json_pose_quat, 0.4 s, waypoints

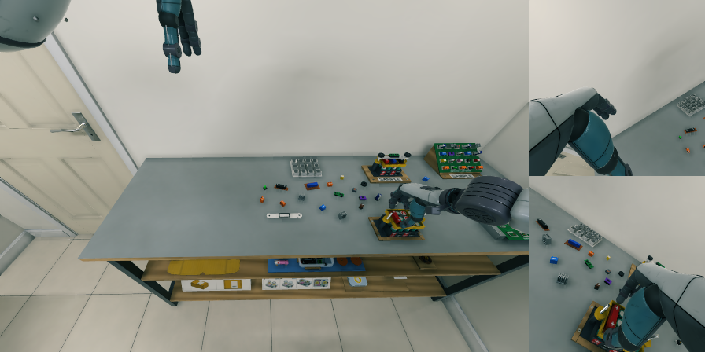R 555 -469 99, 0 1 -100, 100 1 0, 35, tips 22 20 153, 22 96 155, 9 56 87. L 656 159 552, 0 0 -100, -100 0 0, 119, tips 21 14 152, 30 -130 154, 6 -130 154. Base. Camera 188 -2 646, 72 -1 -70, -2 -100 0
{"right": {"position": [0.555, -0.469, 0.099], "rotation": [0.001, -0.705, -0.709, -0.004], "gripper": 0.035, "thumb": [0.022, 0.020, 0.153], "index": [0.022, 0.096, 0.155], "middle": [0.009, 0.056, 0.087]}, "left": {"position": [0.656, 0.159, 0.552], "rotation": [0.001, -0.707, 0.707, 0.002], "gripper": 0.119, "thumb": [0.021, 0.014, 0.152], "index": [0.030, -0.130, 0.154], "middle": [0.006, -0.130, 0.154]}, "base": [0.000, 0.000, 0.000]}

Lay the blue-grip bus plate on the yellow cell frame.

{"right": {"position": [0.569, -0.455, 0.144], "rotation": [0.001, -0.733, -0.681, -0.005], "thumb": [0.022, 0.019, 0.153], "middle": [0.009, 0.055, 0.093]}, "left": {"position": [0.655, 0.159, 0.553]}}
